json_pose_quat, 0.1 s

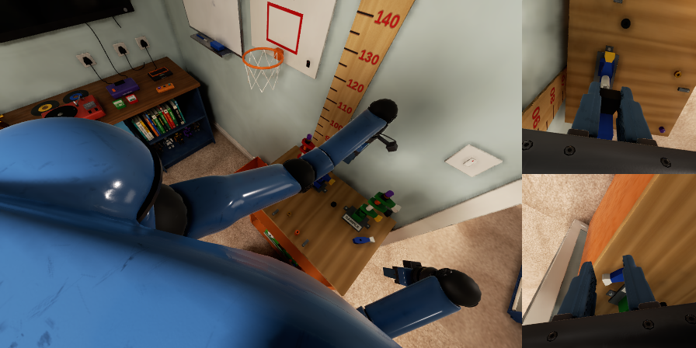R 343 -369 873, 16 7 -98, -37 93 0, 34. L 639 -80 1026, 0 0 -100, -94 35 0, 23. Base. Camera 91 32 1593, 47 25 -85, 47 -88 0
{"right": {"position": [0.343, -0.369, 0.873], "rotation": [0.087, -0.187, 0.978, 0.017], "gripper": 0.034}, "left": {"position": [0.639, -0.080, 1.026], "rotation": [0.003, -0.570, 0.822, 0.000], "gripper": 0.023}, "base": [0.000, 0.000, 0.000]}

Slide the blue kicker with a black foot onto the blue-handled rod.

{"left": {"position": [0.638, -0.079, 1.017], "gripper": 0.000}}
